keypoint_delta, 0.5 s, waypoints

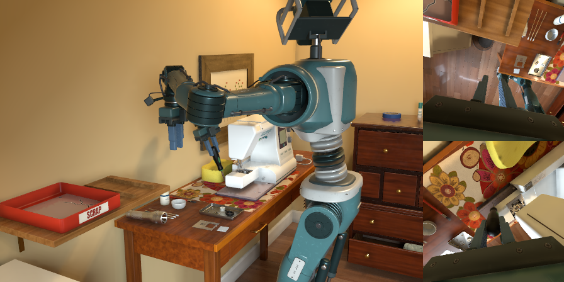R 5 438 1815, 32 95 2, 73 -26 63, 25. L -112 287 1286, 0 100 1, 48 0 88, 24. Base. Camera 1382, 0 21 98, 100 2 0

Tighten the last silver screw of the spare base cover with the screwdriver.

R500503498532489509469511492 L500500500503501504498501496 B500500500
